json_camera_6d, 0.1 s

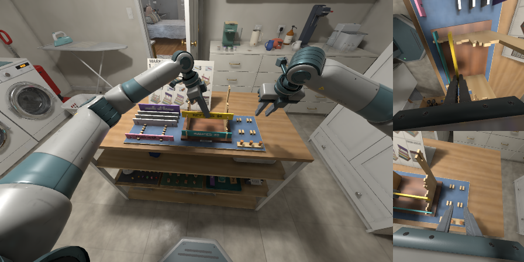R 287 -80 594, 4 33 94, 100 5 -6, 32. L 53 -81 662, 41 67 62, 8 -70 70, 5. Base. Head 4 45. Camera 1391, 0 -71 -71
{"right": {"position": [0.287, -0.080, 0.594], "rotation": [0.068, -0.943, 0.326, 0.997, 0.052, -0.058], "gripper": 0.032}, "left": {"position": [0.053, -0.081, 0.662], "rotation": [-0.911, 0.236, 0.339, 0.080, -0.705, 0.705], "gripper": 0.005}, "base": [0.000, 0.000, 0.000], "head": [0.070, 0.784]}

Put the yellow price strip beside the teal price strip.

{"right": {"position": [0.287, -0.080, 0.594], "rotation": [0.068, -0.943, 0.326, 0.997, 0.052, -0.058], "gripper": 0.032}, "left": {"position": [0.054, -0.079, 0.664], "rotation": [-0.910, 0.236, 0.340, 0.080, -0.705, 0.704], "gripper": 0.000}, "base": [0.000, 0.000, 0.000], "head": [0.070, 0.784]}
